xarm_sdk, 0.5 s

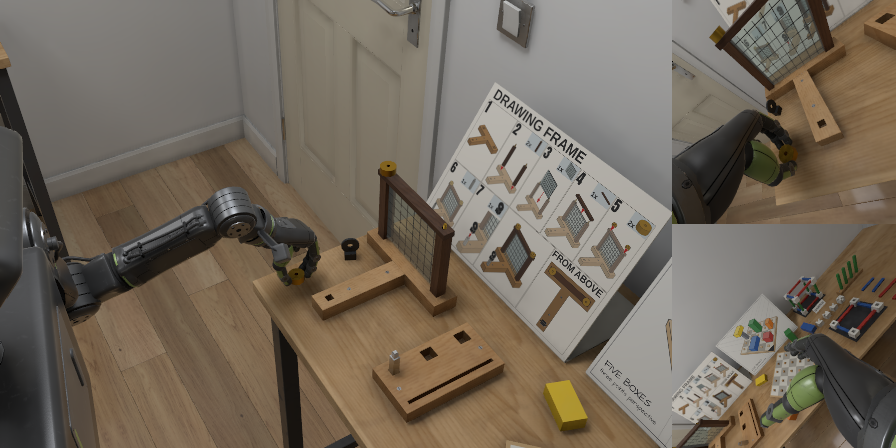R 469 -267 349, 46 81 -37, 78 -57 -26, 96, tips 15 -12 123, 21 106 124, 4 106 125, -13 107 122, -28 104 102. L 446 410 41, 0 0 -100, -94 -35 0, 23, tips 15 -26 124, 23 -63 125, 6 -65 125, -10 -40 59, -21 -40 54. Base. Camera 199 -535 1052, 24 70 -68, 94 -33 -1
right.set_servo_cartesian([469.4, -267.0, 349.1, -144.2, -63.1, 21.2])
right.set_gripper_position(850)
right.move_thumb(14.9, -12.0, 123.1)
right.move_index(21.1, 105.6, 124.2)
right.move_middle(3.9, 106.3, 125.3)
right.move_ring(-12.5, 106.7, 121.6)
right.move_little(-28.1, 104.4, 102.2)
left.set_servo_cartesian([446.2, 409.9, 40.7, -179.8, -0.3, -69.8])
left.set_gripper_position(205)
left.move_thumb(15.1, -26.0, 124.3)
left.move_index(23.4, -63.4, 125.3)
left.move_middle(6.1, -65.0, 125.1)
left.move_ring(-9.7, -40.1, 59.4)
left.move_little(-21.2, -39.8, 54.1)
base.move(0.0, 0.0, 0.0)

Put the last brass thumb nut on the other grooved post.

right.set_servo_cartesian([469.2, -267.0, 349.1, -144.3, -63.1, 21.4])
left.set_servo_cartesian([446.5, 409.8, 46.2, -179.9, -0.3, -69.8])
left.set_gripper_position(72)
left.move_thumb(16.1, -38.0, 121.3)
left.move_index(22.4, -57.4, 123.3)
left.move_middle(6.1, -60.0, 123.1)
left.move_ring(-10.6, -42.1, 56.3)
left.move_little(-21.4, -41.1, 51.2)
